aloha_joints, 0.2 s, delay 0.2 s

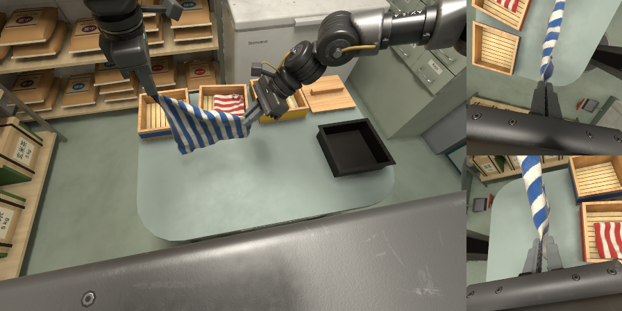R joints 95 40 -115 108 -33 15 66, 495 -121 198, -5 63 -77, 100 8 0, 10. L joints 127 12 -114 106 -65 31 98, 484 95 365, 0 0 -100, -100 -9 0, 2. Torso joints 808. Camera 115 -13 686, 48 -9 -87, -18 -98 0
[2.212, 0.211, -1.989, 1.843, -1.138, 0.534, 1.702, 0.01, 1.664, 0.699, -2.005, 1.882, -0.571, 0.267, 1.154, 0.09, 0.808]

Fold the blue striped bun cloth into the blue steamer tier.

[2.157, 0.236, -2.021, 1.890, -1.107, 0.453, 1.748, 0.00, 1.858, 0.599, -2.052, 1.967, -0.794, 0.201, 1.346, 0.04, 0.811]
